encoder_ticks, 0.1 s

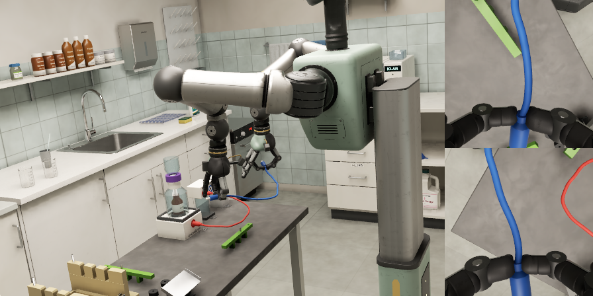R joints 104 41 -117 124 -72 -5 130, 431 -211 202, 5 -6 -100, 77 64 -1, 2, tips 0 -12 128, 23 89 140, 0 8 129, -23 77 145. L joints 102 24 -115 117 -71 -3 142, 445 111 201, 6 6 -100, -78 63 -1, 4, tips 0 14 128, 23 -78 146, 0 -8 130, -23 -78 145. Torso joints 927. Base. Camera -465 1540 792, 51 -83 -24, -86 -50 -11
3226,2519,713,3459,1224,1991,3527,2,0,-12,128,23,89,140,0,8,129,-23,77,145,3211,2322,744,3380,1237,2019,3660,4,0,14,128,23,-78,146,0,-8,130,-23,-78,145,927,0,0,2048

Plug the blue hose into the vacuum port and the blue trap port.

3226,2519,713,3460,1224,1991,3527,0,0,10,112,23,90,140,0,-24,101,-23,77,145,3211,2322,744,3380,1237,2020,3660,0,0,2,122,23,-78,146,0,10,119,-23,-78,145,927,0,0,2048
